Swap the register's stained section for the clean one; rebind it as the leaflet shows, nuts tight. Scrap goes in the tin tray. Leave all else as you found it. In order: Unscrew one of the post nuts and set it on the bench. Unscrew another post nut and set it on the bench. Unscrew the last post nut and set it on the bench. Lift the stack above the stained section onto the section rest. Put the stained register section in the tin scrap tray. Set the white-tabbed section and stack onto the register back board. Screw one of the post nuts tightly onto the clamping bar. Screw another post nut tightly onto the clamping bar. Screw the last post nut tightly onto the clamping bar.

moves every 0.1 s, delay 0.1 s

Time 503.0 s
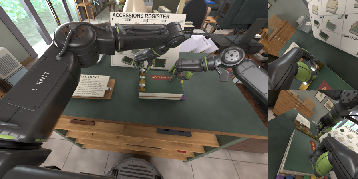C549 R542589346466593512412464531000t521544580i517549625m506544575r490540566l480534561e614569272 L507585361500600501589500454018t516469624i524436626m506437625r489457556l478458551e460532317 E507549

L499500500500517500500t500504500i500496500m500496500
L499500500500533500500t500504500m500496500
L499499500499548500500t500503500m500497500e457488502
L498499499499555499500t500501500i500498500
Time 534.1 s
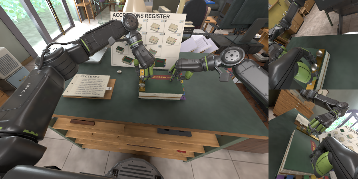C549 R542589346466593512412464531000t521544580i517550625m506544575r490540566l480534561e614570272 L505585348500600500432500573024t515471624i524435626m506431625r490460566l479461559e435549322 E507549

L499500500500498500500t500496500i499501499
L499500500500496500500i499500499
L499500500500491500500t500499500
L500500500500480500500t500496498i499506499m500502499
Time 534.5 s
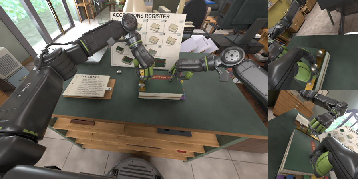C549 R542589346466593512412464531000t521544580i517550625m506544575r490540566l480534561e614570272 L505586348500600500427500568022t515469624i524434625m507431625r490460566l479461559e433549321 E507549

L500500499500462500500t501489496i499510498m500506498r500500497l500500498e461498493
L499499498500451500500t501483494i499512497m499508497l501500497
L499498498500450499500t502484495r500500497e458487488
L500499499500452499500r500500497l501499498e468478488
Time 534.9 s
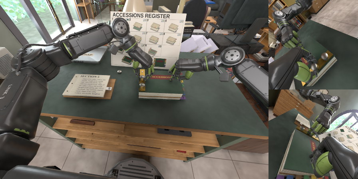C549 R543589346466593512412464531000t521544580i517550625m506544575r490540566l480534561e615570272 L505586348499600500401499511017t514467623i524437625m506434624r490460563l479461557e417547318 E507549

L501499499500454499500t504485495r500500497l500500498
L501499499500457500500m500505499r500500497l500500498
L501499499500459500500r500500497l500500498
L501499499500458500500e506472497
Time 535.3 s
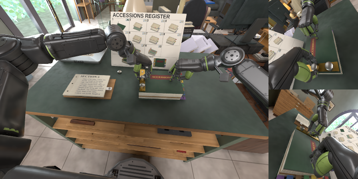C549 R543589346466593512412464531000t521544580i517550625m506544575r490540566l480534561e615570272 L505586348500600500414500449016t514467623i525437625m506434624r490460559l479460554e411537315 E507549

L501499500500458500500r500499498l500499498
L500499500500456500500
L500500500500451500500e533482505
L500500501500446500500t504485495r499499499l500499498
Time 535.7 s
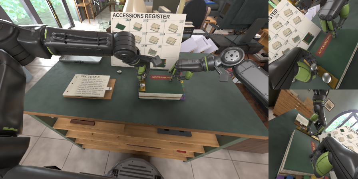C549 R543589346466593512412464531000t521544580i517550625m506544575r490540566l480534561e615570272 L506586347500600500465500406016t515467623i525437625m506435624r490459558l479459552e420527315 E507549

L500499501500445501500
L500499501500444501500e554491504
L500499501500444500500i497510497r500499499
L500499501500444500500
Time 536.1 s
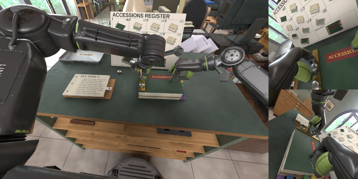C549 R542588346466593512412464531000t521544580i517551625m506544575r490540566l480534561e614570272 L506585348500600501545501411017t515468624i524437625m506435624r490458557l478458551e442524317 E507549

L499500501499444500500e550496495
L499499501499455500500e539491492
L499499500500476500500
hold
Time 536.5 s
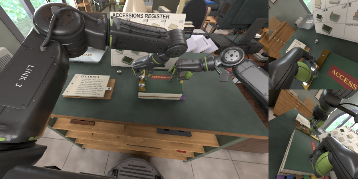C549 R542589346466593512412464531000t521544580i517551625m506544575r490540566l480534561e614570272 L506586348500600501589500454017t515468624i523437625m506435624r490458556l478458551e456523315 E507549

Lt502487496i499509497m501502499r500499500
Lt502485495i499510497m501503499
Lt501491498i499505499m500502500
Lt500499500i499500500m499500500r500501500
L499499500499504500500t500502500i499498500m499498500
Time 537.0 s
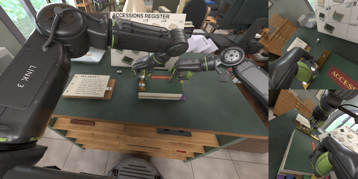C549 R542589346466593512412464531000t521544580i517550625m506544575r490540566l480534561e614570272 L506585348500600501589500454018t516469624i524437626m506435624r490457556l478458551e457523315 E507549

L499500500499511500500t500503500i500497500m500497500
L498500499500523500500
L498499499500540499500m500501500e470489500
L499499499500551499500
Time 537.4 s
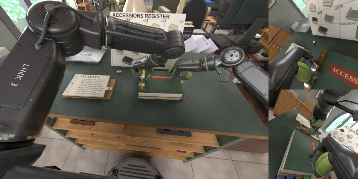C549 R542589346466593512412464531000t521544580i517550625m506544575r490540566l480534561e614570272 L506586348500600500567500426024t516472624i524434626m506433624r490458556l478458551e449520316 E507549

L499499499500555500500i500498500
L499500499500556500500t500501500r500500501l500500501e449501498
L499500499499556499500t500502500m500499501r500501504l501503503
L499500499499554499500m501498501l501502505e450511495
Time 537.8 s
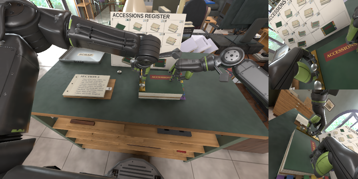C549 R542589346466593512412464531000t521544580i517550625m506544575r490540566l480534561e614570272 L506585348499600500491500400025t515473624i524432626m505434624r490458558l478459552e428521315 E507549

L498500500500550499500r500501507l500501503
L498499500500547499500l500500502e467510493
L499499500499544499500l500500502
L500499501499540499500t500501500
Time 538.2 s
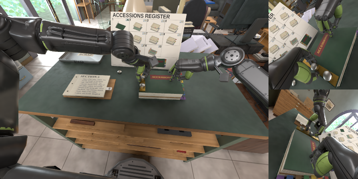C549 R543589346466593512412464531000t521544580i517550625m506544575r490540566l480534561e615570272 L505585347499600500428500431027t515474624i524432626m506432625r490459564l478461556e414525313 E507549

L500499501500539499500r500500501l500500502
L499499501500539499500e495536507
L499499501500539499500l500500502e505546511
L499500502500542500500e516547512
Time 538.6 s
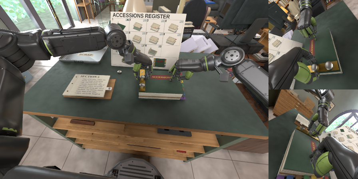C549 R543589346466593512412464531000t521544580i517550625m506544575r490540566l480534561e615570272 L505585348500600500403500475027t515474624i524432626m506432625r490459565l478461558e412535314 E507549

L499500502500548500500r500500501
L499500501500553500500l501500501
L499499501501554500500
Re499502500 L500499501500549500500e549496508
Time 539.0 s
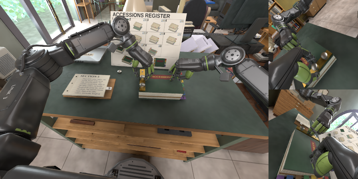C549 R543588346466593512412464531000t521544580i517550625m506544575r490540566l480534561e615570272 L505585348500600500416500554028t515474624i524432626m506432625r490460566l479461559e428550321 E507549

L500499500500529500500
hold
hold
L499499500
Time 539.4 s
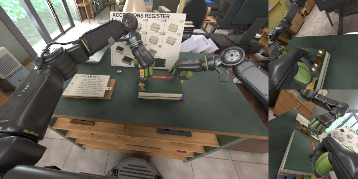C549 R542589346466593512412464531000t521544580i517550625m506544575r490540566l480534561e614570272 L505585348501600500432501573028t515474624i524432626m506432625r490459566l479461559e435549322 E507549

Lt500496500i500506500m500505500
hold
L499499500500499501500i500506500m500501500
Lt500497500i500500499m500499499
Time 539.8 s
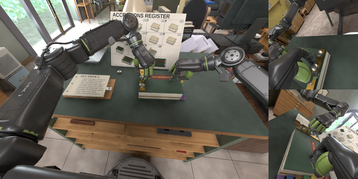C549 R542589346466593512412464531000t521544580i517550625m506544575r490540566l480534561e614570272 L505585348500600500432500573021t515471624i524436626m506434626r490459566l479461559e436548322 E507549

L498500501500497500500t500497500
L499500500500491500500t500497500
L499499499500481500500t500497500
L499499499501464500500t500497499i499503499m500502499e462498494
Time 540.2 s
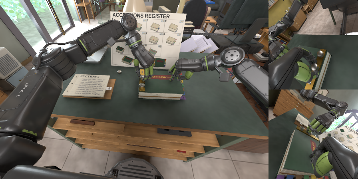C549 R542589346466593512412464531000t521544580i517550625m506544575r490540566l480534561e614570272 L505585348499600500422499562021t515469624i524434625m507433625r490459566l479461559e431549321 E507549

L499499499501451500500t501490497i499506499m500505499r500500497l500500498
L500499498500450499500t502484494i498509497m499508497e456487487
L500499498500452499500i498510497m499509497r500500497l501500497
L500499499500455499500t502484495r500500497e477476489
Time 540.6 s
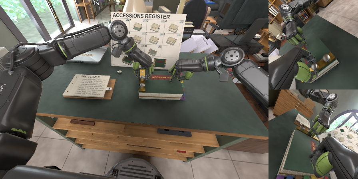C549 R543589346466593512412464531000t521544580i517550625m506544575r490540566l480534561e615570272 L505585348499600500400499495017t515467623i524436625m506434624r490460563l479461557e414544317 E507549

L501499499500458499500i499509498r500500497l501500498
L501499499500459500500r500500497l500500498
L501499500500459500500t501484495r500500497l500500498e504471496
L500499500500459500500
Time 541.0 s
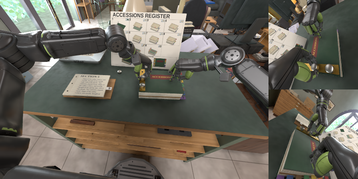C549 R543589346466593512412464531000t521544580i517550625m506544575r490540566l480534561e615570272 L505585348500600500421500439017t515467624i524437625m506435624r490460560l479461554e412533314 E507549

L500500500500456500500r500499497l500499498
L500500500500451500500
L500500501500448500500e541483506
L500500501500446500500r499499499l500499499
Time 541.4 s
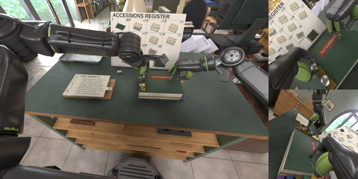C549 R543589346466593512412464531000t521544580i517550625m506544575r490540566l480534561e614570272 L506585348500600500480500402017t515467624i524437625m506435624r491459557l479460552e424525316 E507549

L500499501500444500500
L500499502500443501500e554496502
L499499502500444501500m500506498r500499499l500499499
L499499501500445501500e548499496
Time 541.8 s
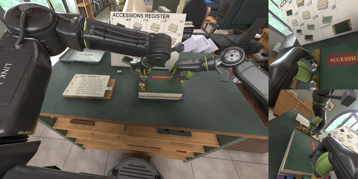C549 R542588346466593512412464531000t521544580i517551625m506544575r490540566l480534561e614570272 L506585348500600500560500420017t515468624i524438625m506435624r490458557l478458551e446523317 E507549

L498499501500451500500e542494493
L498499500500471500500
hold
hold
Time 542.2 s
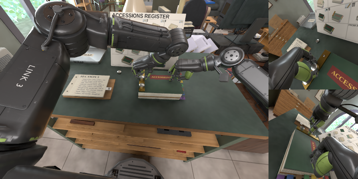C549 R542589346466593512412464531000t521544580i517551625m506544575r490540566l480534561e614570272 L506585348500600501589501454017t515468624i524437625m506435625r490457556l478458551e457522315 E507549

hold
L499499500500500500500
hold
hold
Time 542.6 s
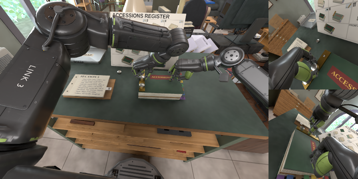C549 R542589346466593512412464531000t521544580i517550625m506544575r490540566l480534561e614570272 L506585348499600501589501454017t515468624i524437625m506435625r490457556l478458551e457522315 E507549

hold
L499499500500500500500
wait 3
L498499500t502485495i499506498m500505498
L498499500499502499500t501494498i499502499m500502499
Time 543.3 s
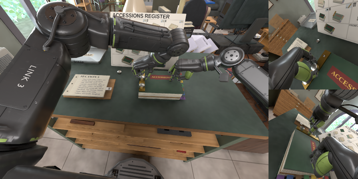C549 R542589346466593512412464531000t521544580i517550625m506544575r490540566l480534561e614570272 L506585348499600501589501454017t515468624i524437625m506435625r490457556l478458551e457522315 E507549

L498499500499508499500t500501500i500499500m500499500
L498499500500517500500t500503500i500497500m500497500
L498500499500533500500t500503500i500496500m500496500
L498500499499548500500i500497500m500498500e462490500
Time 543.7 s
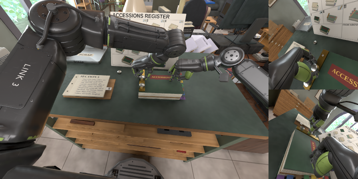C549 R542589346466593512412464531000t521544580i517550625m506544575r490540566l480534561e614570272 L506585348500600500573501432023t515472624i524434625m506433625r490457556l478458551e451521316 E507549

L498499499499554499500m500501500
L499499499500556499500t500502500r500501501l500501501e449498498
L499499499500556499500
L499499499500555499500r500500503l501502502e449510496
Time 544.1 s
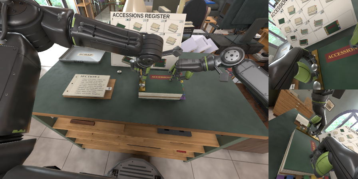C549 R542589346466593512412464531000t521544580i517550625m506544575r490540566l480534561e614570272 L506585348499600500500500400025t515473624i524433625m506433625r490458557l478459552e431520315 E507549

L499499499500552499500i500499500m500499500r500501503l501502503
L499500500500549499500l501501505e464511494
L499500500499545499500m500499501r500501506
L500499500499541499500l500500503
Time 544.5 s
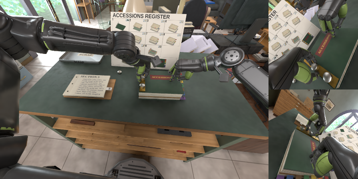C549 R543589346466593512412464531000t521544580i517550625m506544575r490540566l480534561e615570272 L505585348499600500432499426027t515474624i524432625m506432625r490460561l479460556e415525313 E507549

L500499501500539499500r500500504l500501502
L500498501500539499500r500500502l500500502e495531506
L499499501500539499500e501541509
L499500501500541499500r500500501l500500501e510547511
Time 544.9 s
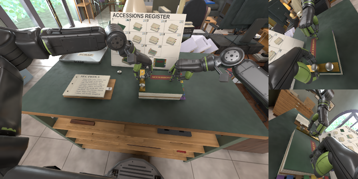C549 R543589346466593512412464531000t521544580i517550625m506544575r490540566l480534561e615570272 L505585348500600500403500476027t515474624i524432625m506432625r490460565l478461559e412538315 E507549

L499499501500546500500e524542513
L499499501500551500500
L500500502500554500500
Re500503500 L500501501500554500500e553497510
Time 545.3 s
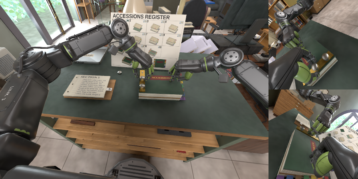C549 R543590346466593512412464531000t521544580i517550625m506544575r490540566l480534561e615570271 L505586348500600500412500547027t515474624i524432625m506432626r490460566l478461559e426551320 E507549

L500499500500537500500
L500498500501516500500
hold
hold
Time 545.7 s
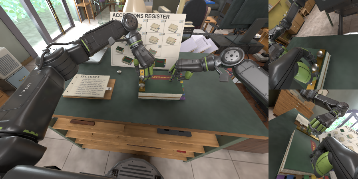C549 R542589346466593512412464531000t521544580i517550625m506544575r490540566l480534561e614570271 L505585348501600500432501574027t515474624i524432625m506432626r490460566l478461559e436549322 E507549

L499499500
hold
Lt500496500i500504500m500505500
L499500500500499501500
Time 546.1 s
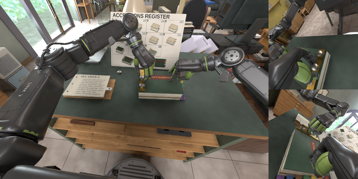C549 R542589346466593512412464531000t521544580i517550625m506544575r490540566l480534561e615570271 L505585348500600500432500573026t515473624i524433625m506433626r490460566l478461559e436549322 E507549

Lt500496500i500504500m500501499
L499500500500499500500t500496500i500499500
L498500500500496500500
L498500500500490500500t500499500i499501500m500501500
